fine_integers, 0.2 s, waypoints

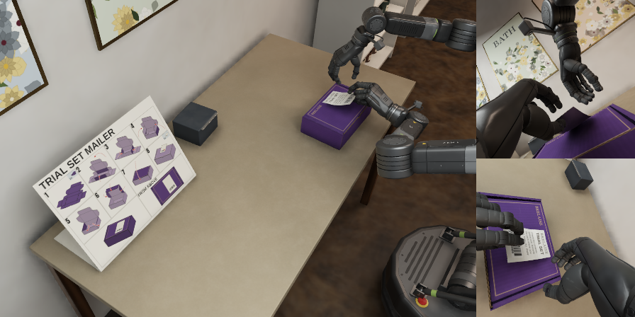R 648 -45 130, -15 -15 -98, 69 69 -21, 40, tips 15 19 124, 21 74 125, 4 74 125, -13 75 122, -28 77 109. L 580 30 133, 88 -3 -47, -47 2 -88, 19, tips 15 -30 125, 23 -63 125, 6 -64 126, -10 -40 66, -21 -39 59. Base. Camera 174 1229 1089, 41 -55 -73, -80 -60 0
64837,-4486,13009,-11577,-28168,3011,3993,1543,1943,12426,2112,7425,12533,373,7446,12496,-1269,7474,12191,-2763,7706,10913,57967,3033,13347,-15285,15965,-9556,1875,1545,-2980,12453,2317,-6349,12535,607,-6362,12579,-975,-4029,6596,-2146,-3894,5946,0,0,0

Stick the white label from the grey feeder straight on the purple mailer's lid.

64823,-4490,13004,-11576,-28168,2999,4001,1554,1914,12430,2113,7419,12541,375,7452,12493,-1270,7510,12187,-2797,7696,10956,57407,3064,11791,-15285,15975,-9564,1894,1562,-2975,12452,2316,-6364,12539,609,-6371,12581,-977,-4033,6612,-2125,-3894,5947,-3,3,-1
